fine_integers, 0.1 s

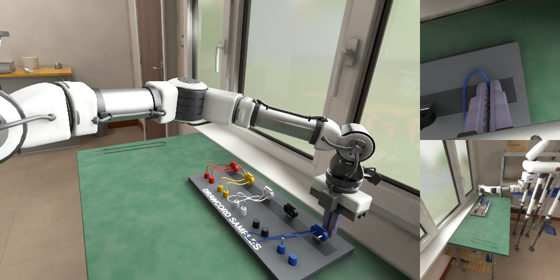R 819 -218 54, 0 0 -100, -12 -99 -1, 4. Base. Camera 319 -412 452, 55 75 -37, 81 -58 3
81919,-21802,5410,-31303,1956,-54,365,0,0,0

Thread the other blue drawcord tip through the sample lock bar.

81349,-21734,5415,-31311,1953,-15,0,-1,12,-1
